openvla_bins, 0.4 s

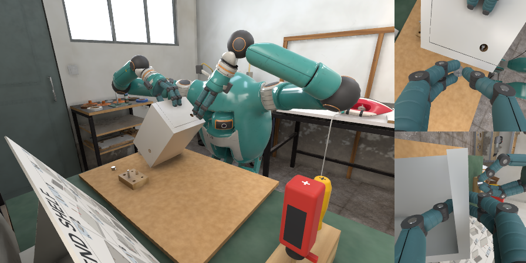R -82 -92 742, 61 73 -31, 43 -64 -64, 11, tips 0 -14 144, 12 14 146, -12 14 146. L 10 -62 679, -46 75 47, 40 -30 87, 3, tips 0 11 145, 12 -8 147, -12 -11 147. Base. Camera 391, -3 -95 -32

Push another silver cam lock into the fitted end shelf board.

113 121 139 114 134 113 1 128 128 128 128 128 128 128 128 128 104 100 164 130 176 144 0 128 128 128 128 128 128 128 128 128 128 128 128
